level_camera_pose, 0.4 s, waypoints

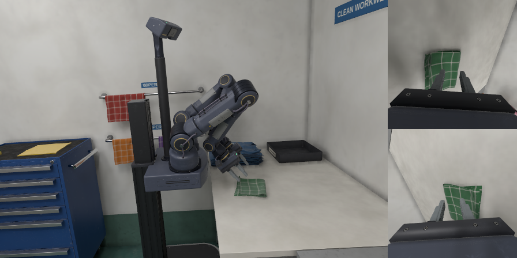R 200 522 1183, 62 78 -8, -75 62 23, 36. L 233 521 1321, 58 78 -22, 78 -62 -13, 36. Base. Camera 1420, -1 22 98, 100 7 0
R550630546562578492425562523036 L558630580558578478578438487036 B500500500

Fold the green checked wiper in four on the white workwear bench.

R551631545561579492424561523036 L560631579558579479578439487036 B538479481
